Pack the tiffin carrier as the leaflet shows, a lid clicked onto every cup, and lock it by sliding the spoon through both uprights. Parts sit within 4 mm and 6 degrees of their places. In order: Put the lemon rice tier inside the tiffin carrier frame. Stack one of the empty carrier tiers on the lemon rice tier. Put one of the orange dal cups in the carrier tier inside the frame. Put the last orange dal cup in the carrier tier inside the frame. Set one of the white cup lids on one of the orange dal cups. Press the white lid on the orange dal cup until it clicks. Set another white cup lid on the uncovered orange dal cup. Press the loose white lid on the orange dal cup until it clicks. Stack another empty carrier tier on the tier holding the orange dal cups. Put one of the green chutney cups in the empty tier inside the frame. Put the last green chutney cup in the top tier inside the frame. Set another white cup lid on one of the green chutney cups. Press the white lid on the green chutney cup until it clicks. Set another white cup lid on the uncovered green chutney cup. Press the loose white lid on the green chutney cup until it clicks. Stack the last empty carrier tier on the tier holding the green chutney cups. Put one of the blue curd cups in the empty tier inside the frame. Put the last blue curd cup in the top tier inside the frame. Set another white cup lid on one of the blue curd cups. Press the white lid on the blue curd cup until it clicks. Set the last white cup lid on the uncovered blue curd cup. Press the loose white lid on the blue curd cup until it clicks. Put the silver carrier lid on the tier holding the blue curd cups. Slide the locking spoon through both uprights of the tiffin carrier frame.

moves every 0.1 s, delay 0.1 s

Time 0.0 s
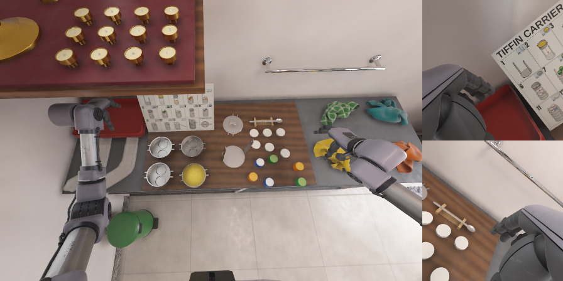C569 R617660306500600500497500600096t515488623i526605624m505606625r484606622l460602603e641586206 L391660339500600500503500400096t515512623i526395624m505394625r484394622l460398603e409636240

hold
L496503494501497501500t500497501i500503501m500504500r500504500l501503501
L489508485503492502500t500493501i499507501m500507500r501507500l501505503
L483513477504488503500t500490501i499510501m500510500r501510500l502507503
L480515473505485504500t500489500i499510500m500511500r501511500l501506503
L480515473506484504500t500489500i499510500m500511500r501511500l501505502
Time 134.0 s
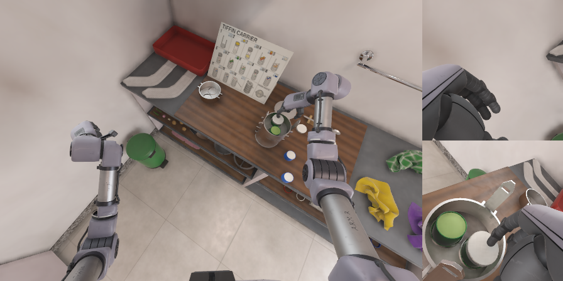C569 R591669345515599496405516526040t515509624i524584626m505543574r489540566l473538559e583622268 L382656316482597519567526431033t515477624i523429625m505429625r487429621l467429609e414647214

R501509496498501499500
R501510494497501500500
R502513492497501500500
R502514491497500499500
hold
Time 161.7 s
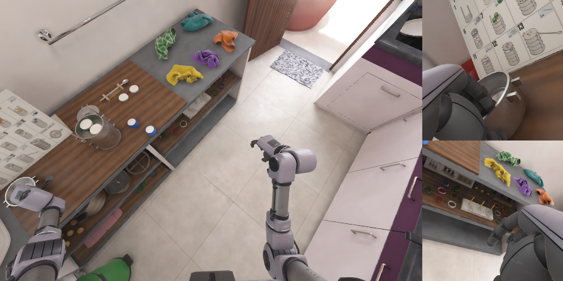C569 R553672301499600501455498589039t515510624i524584626m505543574r489540566l473537559e555654206 L290704263468594506593533483010t515468624i521443625m505444625r489446622l467431609e386630212

Lt500497500i500505500m500505500r500501500
Lt500497501i500501500m500503500
Lt500501500i500502499m500500499r500501499
Lt501489497i499507497m500502499r500502499l500501500
Lt502478491i499514494m500505497r500503498
Lt503471486i499517492m500507496r500504498l500502500
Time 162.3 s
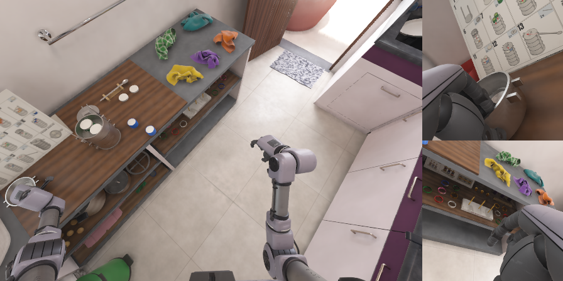C569 R553672301499600501455498589039t515510624i524584626m505543574r489540566l473537559e555654206 L290704263468594506593533483001t515464624i521447625m505450625r489448622l467432609e386630212

L500497500t503473487
L499485500t503473487i499518492m500507496l500502500
L499472500t503474488l500502500
L501463501499500501500m500507497
L507459503l500502500
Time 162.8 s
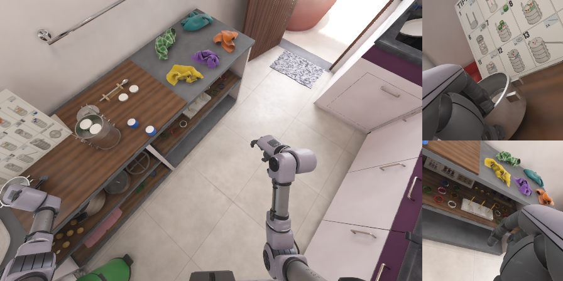C569 R553672301499600501455498589039t515510624i524584626m505543574r489540566l473537559e555654206 L290696263468594506593533483000t516462623i521447625m505450624r489448621l468434609e383628205

L519462508500499500500
L531469512500498500500
L541477516500498500500
L547484518500498500500
L548489518500498500500
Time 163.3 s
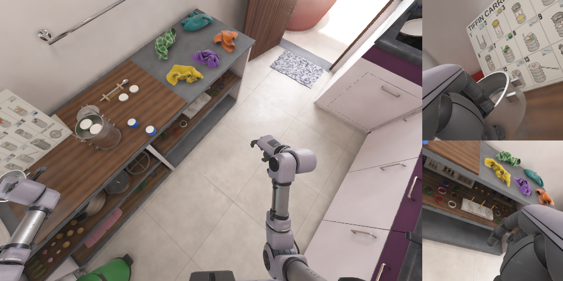C569 R553672301499600501455498589039t515510624i524584626m505543574r489540566l473537559e555654206 L306680268467594505593533486000t516463623i521447625m505451624r489449621l468435609e375616190

L548490518500498500500
L549489519500497500500m500507496l500502500
L548488519500497500500
L549488519500498501500
L548488519500498501500
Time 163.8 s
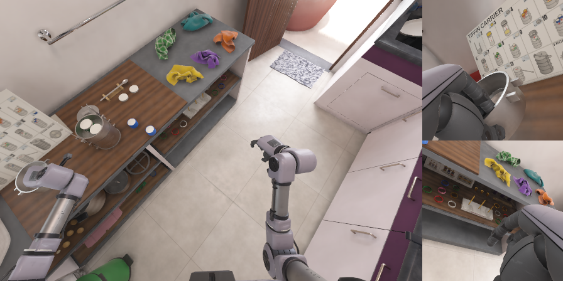C569 R553672301499600501455498589039t515510624i524584626m505543574r489540566l473537559e555654206 L332674278467594503594533490000t516463623i521447625m505451624r489449621l468436610e382626192

L549488519500497500500
L548486518500497500500r500503499l500502500
L547485518500498500500
L547484517500498500500
L546482516500497501500l499502499
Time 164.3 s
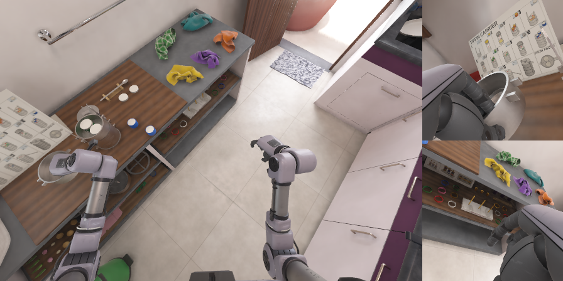C569 R553672301499600501455498589039t515510624i524584626m505543574r489540566l473537559e555654206 L359667287467594502594533494000t516463623i521447625m505451624r489449621l468436610e404644203

L546480517l499502499
L543482521500498500500l499502500
L541483525500497500500l499500500
L536484532l498500500
L533486539500498500500l499501500
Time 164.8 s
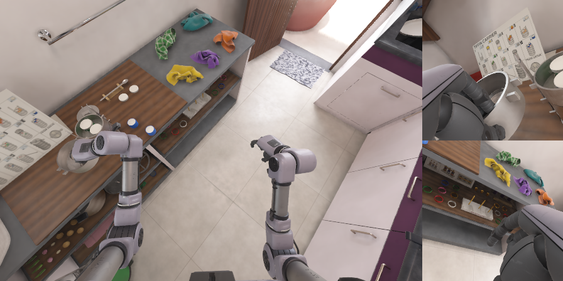C569 R553672301499600501455498589039t515510624i524584626m505543574r489540566l473537559e555654206 L383656299467594500594533499000t516463623i521447625m505451624r489449621l469437609e431651221

L525490544500497500500l498501500
L519492547500497500500l498501500
L509493547500498500500l498501500
L497495545500498500500l498501500
L480497536501498501500l498501500
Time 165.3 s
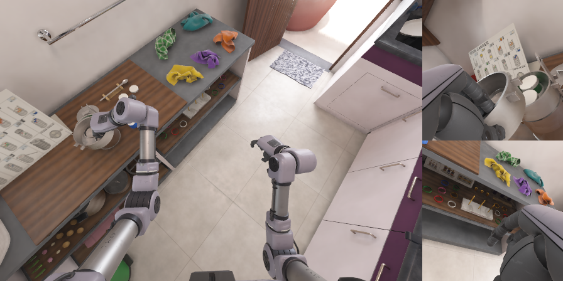C569 R553672301499600502455498589039t515510624i524584626m505543574r489540566l473537559e555654206 L393652323467594498594533503000t516463623i521448625m505451624r489449621l468436609e444642247

L468499527501498501500l498501500
L467500517l498501500
L474500511500499500500t502473488l498501500
L485501506l498501500
Ll498501500
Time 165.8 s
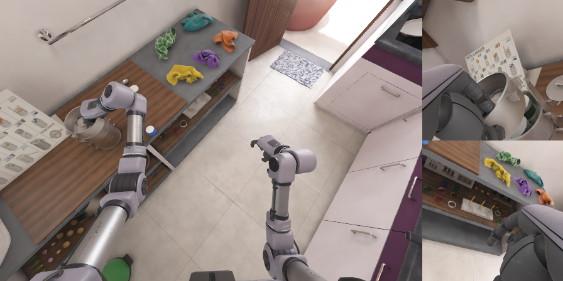C569 R553672301499600502455498589039t515510624i524584626m505543574r489540566l473537559e555654206 L380652335467594497594533506000t516463623i521447625m505451624r489449621l468436609e436632259

Ll498501500
Ll498502500
L499499500l498502500
L494499503l498502500
L488499506500501500500m500507496l497502499
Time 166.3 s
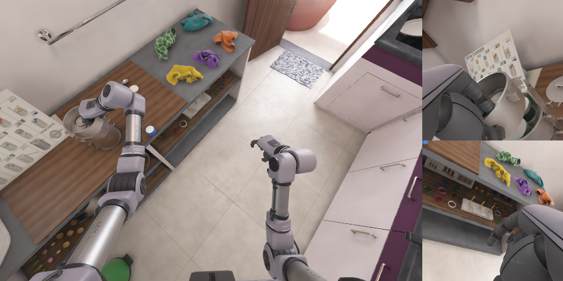C569 R553672301499600501455498589039t515510624i524584626m505543574r489540566l473537559e555654206 L379652335467594497594533506000t515463623i521447625m505451624r489449621l469437610e435632260

L484498507l497502499
L484498507l497501500
L487501506500501500500l497499500
L489504505l497499500
L494508502r500502499l497501500
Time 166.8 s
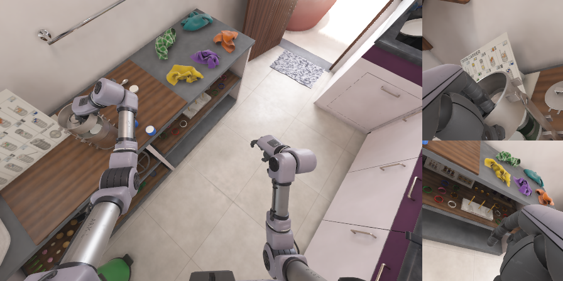C569 R553672301499600501455498589039t515510624i524584626m505543574r489540566l473537559e555654206 L371652339467595498594533505000t515463623i521447625m505451624r489449621l468436609e430628263

L498509501l497500500
L501506501l497500500
Ll497500500
L500499500l497501500
Ll497501500
L500500500l496501500
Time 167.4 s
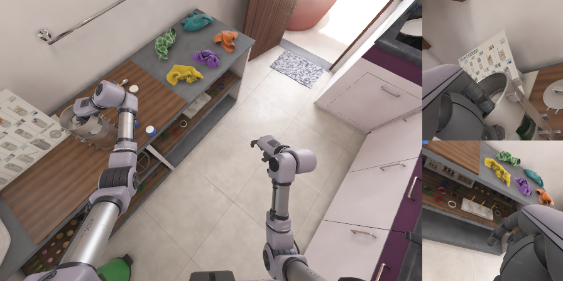C569 R553672301499600501455498589039t515510624i524584626m505543574r489540566l473537559e555654206 L370655339467595498594533505000t515463623i521447625m505451624r489449621l468435609e430628263

L499502501499500501500l496501500
L499505501499499502500l496501500
L499508501l496501500
L500512501l496501500
L500515500l496501500
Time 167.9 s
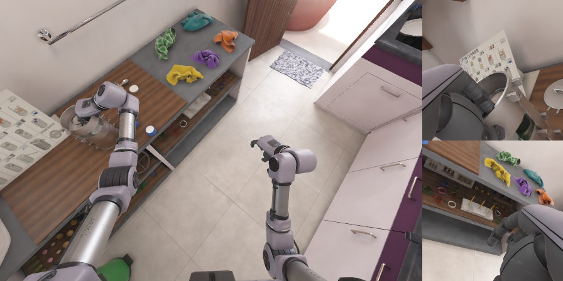C569 R553672301499600501455498589039t515510624i524584626m505543574r489540566l473537559e555654206 L370658340466594497594534505000t515463623i521448625m505451624r489449621l468435609e430627263

L500515500l496500500
L500513500l496500500
L500508500l496501500
L500504500l496501500
hold
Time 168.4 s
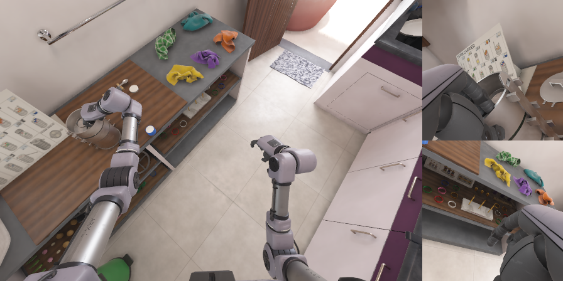C569 R553672301499600501455498589039t515510624i524584626m505543574r489540566l473537559e555654206 L370665339466594497594534505000t515463623i521448625m505451624r489449621l468434609e431627263

hold
hold
R510507497t500499500i500501500 L500499500500500500500t501486495i499509497m500504498r500501500
R522516494500499500500 Lt500499500i500501500m500501500r500501500
R533523491499498499500 Lt500501500i500499500m500499500r500499500l500499500
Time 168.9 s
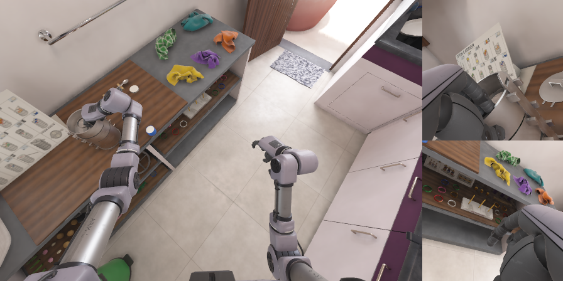C569 R556674300499600501454498589039t515510624i524584626m505543574r489540566l473537559e558654205 L370665339466594497594534505000t515463624i521447626m505451625r489448622l468434609e431628263

R538527490t500499500 L500500500
R540528490500498500500 Lt500500499i500499499m500499499r500498500l500498500
R539527489500498500500 L500498500t500500499m500499499r500498500l500498500
R532522492500499500500 L501487500t500504500i501495500m500495500r500495500l499495500
R522516494500499500500 L501475500t500508500i501488500m500491500r499493499l498492500
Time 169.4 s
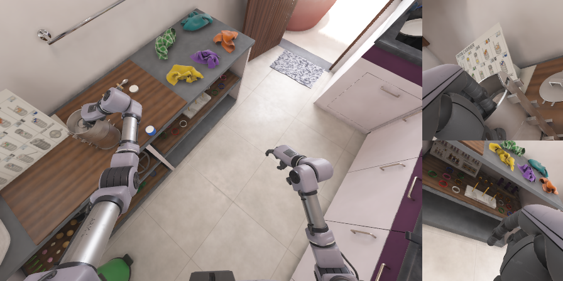C569 R576688295500600500451500587040t515509624i524585626m505543574r489540566l473537559e590646195 L370664339466594497594534505004t516466623i521445625m505448624r489446622l468432609e430627263

R510508498 L507471499t500511501i501486500m500485501r499488500l498490500
R503503499 L517472497t500511501i501488500m500485501r499491500l498492500
L531480493t500506501i501494500r499490501l499495500
L539486490t500502500
L532491487499503499500t500499500
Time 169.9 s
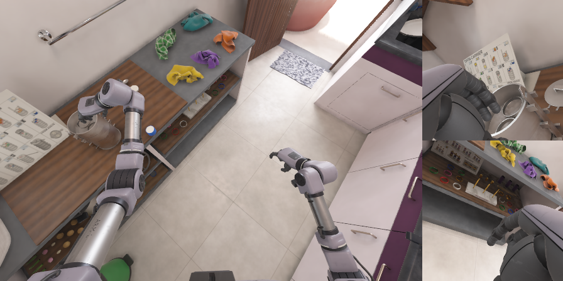C569 R580691294500600500451500587040t515509624i524585626m505543574r489540566l473537559e597643192 L380651337466594497594534505033t515478625i523429625m505431625r487432622l465421609e434630262

L519493486499506499500r500498500l500501500
L508494487499511499500l500502500
R500500500 L503495488499515499500l501503500
L500496488500518498500
L498496488500518498500l501503500
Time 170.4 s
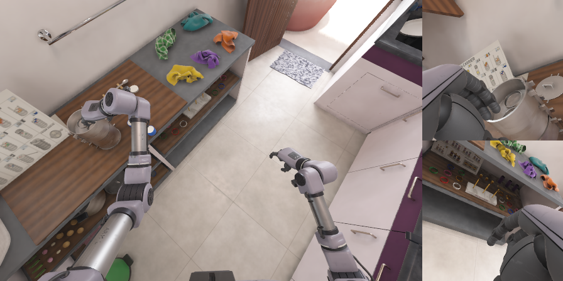C569 R580691294500600500451500587040t515509624i524585626m505543574r489540566l473537559e597643193 L388647330468595503594532486033t516477625i523429625m505430625r487429622l466423609e439638252

L496495486499517498500
L495494485499517498500l501503500
L493494485500518498500
L493495486500517498500l501503500
L494495486499517498500
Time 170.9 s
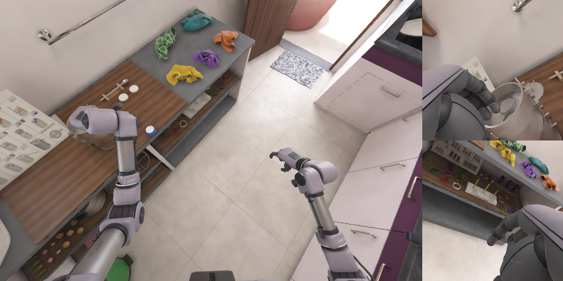C569 R580691294500600500451500587040t515509624i524585626m505543574r489540566l473537559e597643193 L385644323474596512585528455033t516477625i523429625m505430625r487429622l466426609e431645238

L494494486499517498500
L494495486500517499500l500501500
L495495487500515499500
L497497492499509499500
L499499498500503499500
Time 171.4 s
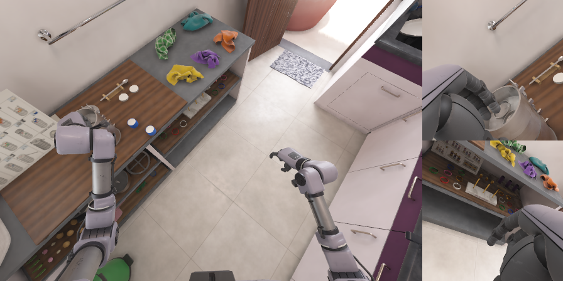C569 R580691293500600500451500587040t515509624i524585626m505543574r489540566l473537559e597643193 L382641316481596518568526432033t516477625i523429625m505430625r487429622l467428609e413645222

hold
hold
hold
B501499503
B502496507
